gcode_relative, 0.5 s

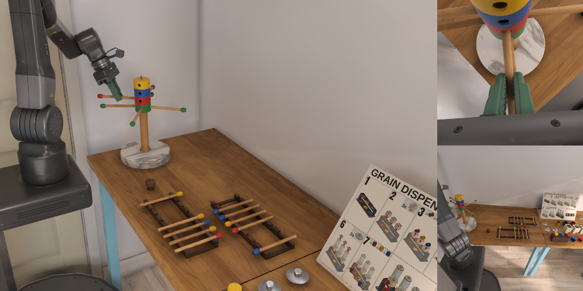R 375 162 245, 32 -26 -91, -62 -78 0, 9. Camera -113 -1326 800, 48 76 -44, 85 -52 2

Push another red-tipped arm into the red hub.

G91 G1 X7.1 Y-5.7 Z-0.2 A0.0 B0.0 C0.0 S0.4
